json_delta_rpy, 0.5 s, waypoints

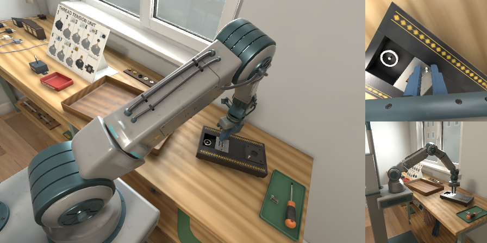R 625 -137 65, 0 0 -100, 89 -46 0, 16. Base. Camera 3 -196 662, 66 29 -69, 55 -81 18

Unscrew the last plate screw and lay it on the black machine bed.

{"arm": {"position": {"x": 0.4, "y": 0.9, "z": 0.0}, "rotation": {"roll": -0.2, "pitch": -0.1, "yaw": -50.1}}}
